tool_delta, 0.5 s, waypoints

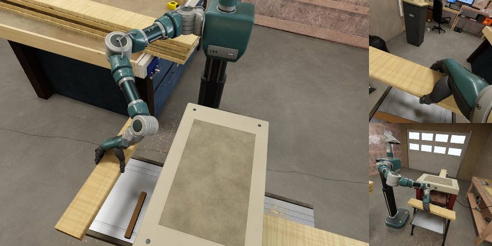R -224 789 462, -14 91 -39, -95 -1 33, 84, tips 15 -2 125, 21 97 125, 4 98 125, -13 98 122, -28 103 103. Camera 1003, 5 75 65, 100 -6 0

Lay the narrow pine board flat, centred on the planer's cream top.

R573410331501501497486t502535499i500480501m500490500r500497501l500500500
